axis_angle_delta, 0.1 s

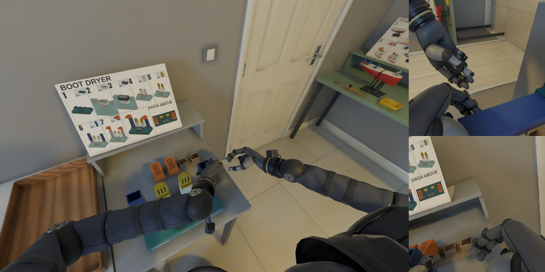R 452 -249 191, 22 78 -58, 96 -28 0, 28, tips 15 25 125, 24 68 126, 6 68 125, -10 40 66, -22 39 60. L 446 -141 204, 80 15 -59, -14 99 6, 41, tips 18 -20 126, 20 -76 126, 3 -76 126, -10 -40 66, -22 -39 60. Base. Camera 126 -26 750, 65 -23 -73, -33 -94 0

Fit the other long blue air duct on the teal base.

right gripper: 2.8; thumb: 0.0 0.0 0.0; index: -0.1 0.0 0.0; middle: 0.0 -0.1 0.0; ring: 0.0 0.0 0.0; little: 0.1 0.0 -0.1
left position: -0.1 0.0 0.1; gripper: 4.2; thumb: 0.0 0.0 0.0; index: 0.0 0.0 0.0; middle: 0.0 0.0 0.0; ring: 0.0 0.0 0.0; little: 0.0 0.0 0.0
base: 0.0 0.0 0.0
